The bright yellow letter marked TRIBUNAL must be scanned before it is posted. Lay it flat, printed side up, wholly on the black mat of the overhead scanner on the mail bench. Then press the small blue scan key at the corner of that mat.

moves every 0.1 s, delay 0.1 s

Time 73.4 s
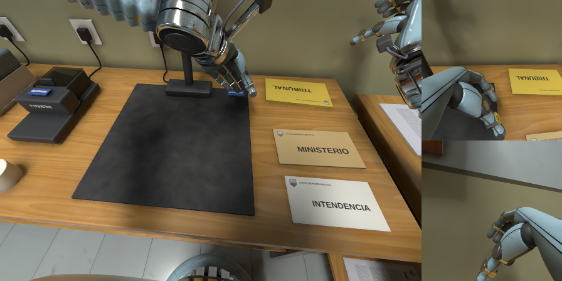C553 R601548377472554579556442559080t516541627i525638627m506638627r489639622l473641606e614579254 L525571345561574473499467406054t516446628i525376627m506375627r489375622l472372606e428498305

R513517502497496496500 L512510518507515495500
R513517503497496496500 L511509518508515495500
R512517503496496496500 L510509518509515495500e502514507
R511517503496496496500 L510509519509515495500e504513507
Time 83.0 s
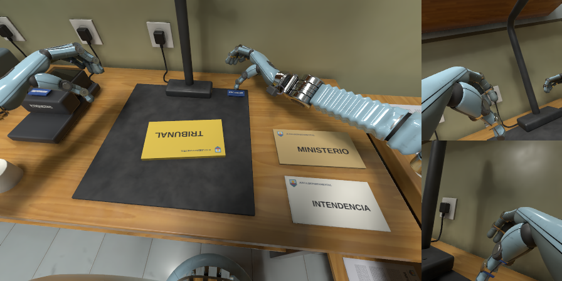C553 R521591390435573521476454585081t516541627i525638627m506638627r489639622l473641606e600562287 L430566343555577533478552417055t516447628i525376627m506375627r489375622l472372606e376529230

R501508500
R500506500
hold
hold
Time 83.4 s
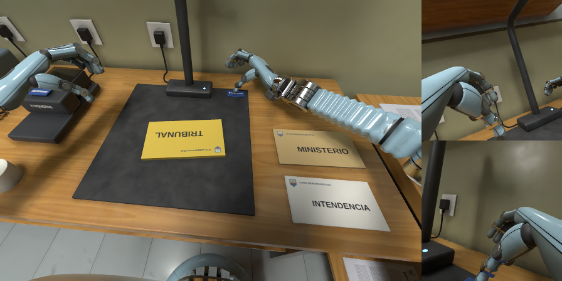C553 R521593390435573521476454585080t517541627i525638627m506638627r489639622l473641606e599565287 L430566343555577533478552417055t516447628i525376627m506375627r489375622l472372606e376529230

R500496500t499490500i500511500m500512500r500510500l500510500 Lt500512500i500488500m500488500r500488500l500488500
R500487499t499476497i500517500m500516500r500516500l499514497 Lt500521500i500481500m500476500r500481499l500477500
R500478499t499473495m500515500l500511496 Lt500526499i500472500m500476499r500476500l500475496
R502473498t500485497r500508500l500503498 Lt500520498m500483499
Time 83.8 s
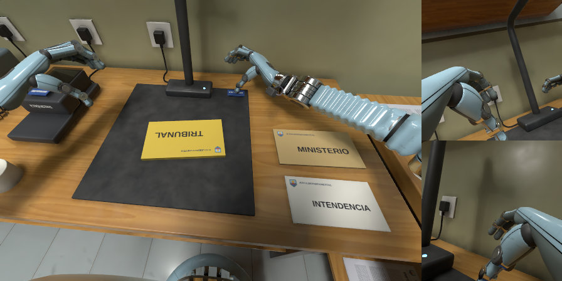C553 R521588390435573521476454586108t516521626i525653627m507653628r489653623l472655604e601561287 L430566343555577533478552417094t516465628i525355628m506354628r489356622l472348605e376529230

R510473490501500499500t500499500i500502500r500503500l500501499 Lt500513498m500491500r500491500l500497498
R519474480501499498500t500505502l500500501 Lr500494500l500500501
R525474472l500501500
R526474469500498500500t500502500
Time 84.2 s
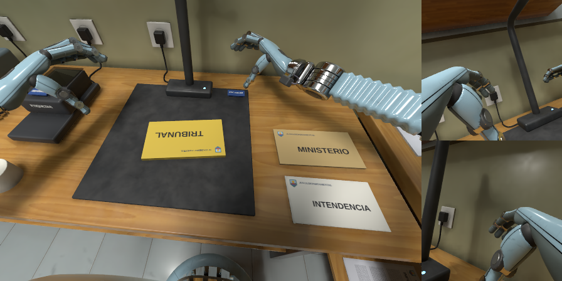C553 R529576383436574522475453585108t516521626i525655627m507655628r489656623l472656603e610552280 L430566343555577533478552417108t516477627i525345628m506345627r489344623l472344603e376529230

R526473470499499501500 Lt500500499
R526473473
R523477477499499500500
R518483482 L500500500t500502500
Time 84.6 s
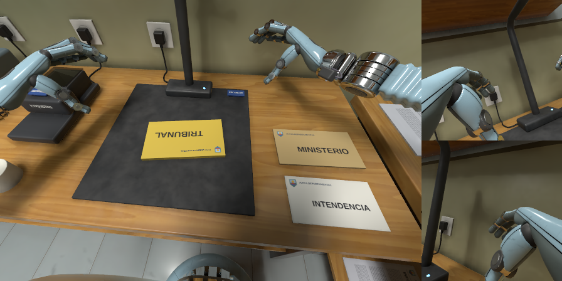C553 R540565371436574521475454585108t516524626i525655627m507655628r489656623l472656603e619539268 L430566343555577533478552417108t516474627i525345628m506345627r489344623l472346604e376529230

R509490490
R503497496
Lt500501500
hold
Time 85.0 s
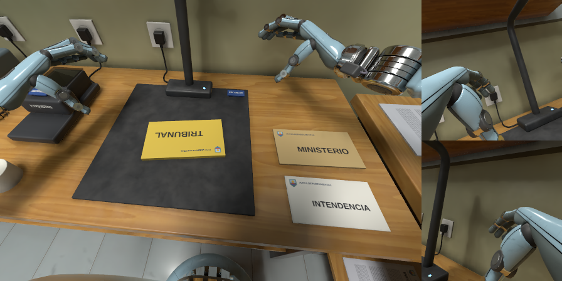C553 R542563368436574520474454585108t516524626i525655627m507655628r489656623l472656603e620535265 L430566343555577533478552417108t516477627i525345628m506345627r489344623l472346604e376529230

hold
R500500500
hold
hold
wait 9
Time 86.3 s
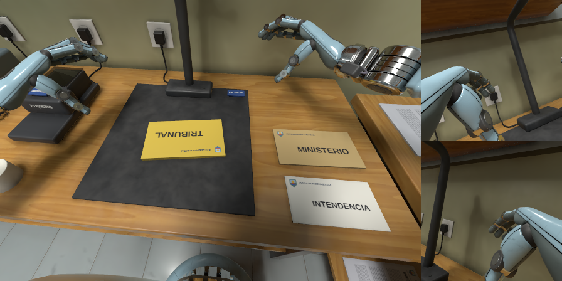C553 R542563368436574520474454585108t516524626i525655627m507655628r489656623l472656603e620535265 L430566343555577533478552417108t516477627i525345628m506345627r489344623l472346604e376529230

hold
hold
hold
hold
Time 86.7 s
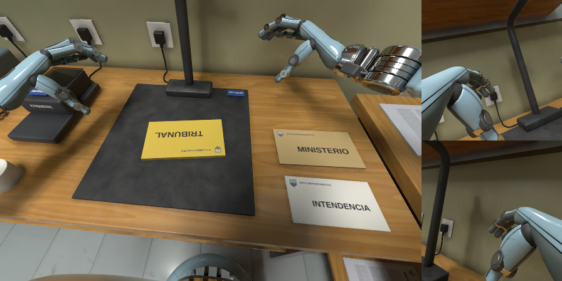C553 R542563368436574520474454585108t516524626i525655627m507655628r489656623l472656603e620535265 L430566343555577533478552417108t516477627i525345628m506345627r489344623l472346604e376529230

hold
hold
hold
hold
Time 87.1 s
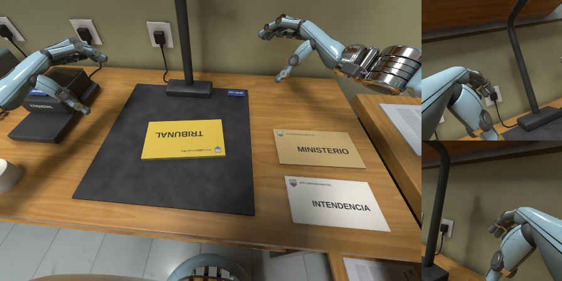C553 R542563368436574520474454585108t516524626i525655627m507655628r489656623l472656603e620535265 L430566343555577533478552417108t516477627i525345628m506345627r489344623l472346604e376529230

done
